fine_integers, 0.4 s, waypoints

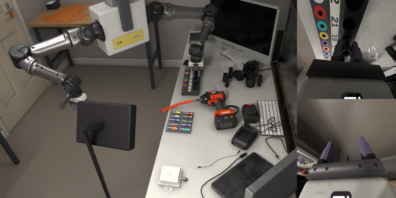R 310 -441 169, 0 0 -100, -84 -55 0, 64. L 331 330 73, 0 0 -100, 67 75 0, 25. Base. Camera 1524 -594 1091, -71 33 -62, 50 86 -12
31017,-44076,16909,-27604,14964,26,6376,33052,32962,7318,-11202,-29310,21,2481,0,0,0

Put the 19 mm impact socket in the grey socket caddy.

31026,-44067,16910,-27603,14964,27,6376,33056,32967,7039,-11200,-29322,20,3581,6,-15,1
